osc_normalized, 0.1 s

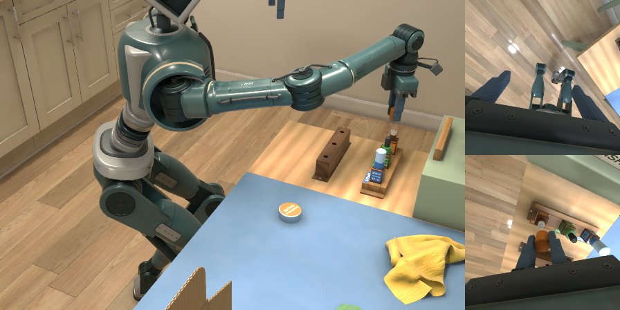R 612 -245 946, 0 -1 -100, -1 -100 1, 23. L 377 177 1100, 0 0 -100, 0 -100 0, 110. Base. Camera -10 -1495 1687, 12 83 -55, 99 -15 0

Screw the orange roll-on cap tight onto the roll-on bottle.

[0.007, 0.002, -0.006, -0.001, 0.004, 0.003, 1.00, 0.000, 0.000, 0.000, 0.000, 0.000, 0.000, -1.00, 0.000, 0.000, 0.000]
